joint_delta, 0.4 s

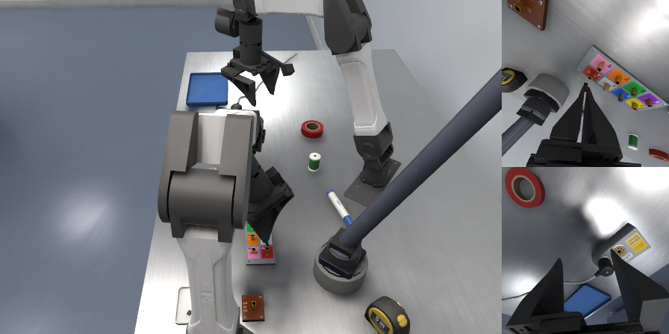R joints 0 24 76 79 90 3, 398 -294 116, 0 0 -100, 5 100 0, 75. L joints 60 6 114 62 61 -61, 147 52 54, -44 -21 -87, 80 -53 -28, 5. Camera -146 482 687, 45 -60 -66, -80 -60 0

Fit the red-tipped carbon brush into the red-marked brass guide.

L501546463567478342495
